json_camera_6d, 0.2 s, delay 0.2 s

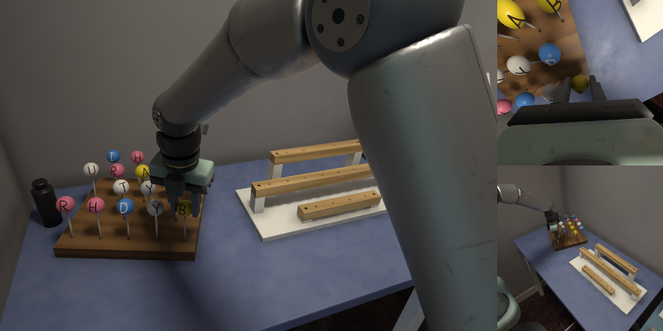R -130 88 659, -6 78 63, 97 19 -13, 35. Base. Camera 543, 6 -85 -52
{"arm": {"position": [-0.130, 0.088, 0.659], "rotation": [0.219, -0.603, 0.767, 0.974, 0.186, -0.132], "gripper": 0.035}, "base": [0.000, 0.000, 0.000]}

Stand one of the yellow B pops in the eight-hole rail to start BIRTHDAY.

{"arm": {"position": [-0.130, 0.080, 0.654], "rotation": [0.218, -0.604, 0.767, 0.974, 0.187, -0.129], "gripper": 0.032}, "base": [0.000, 0.000, 0.000]}
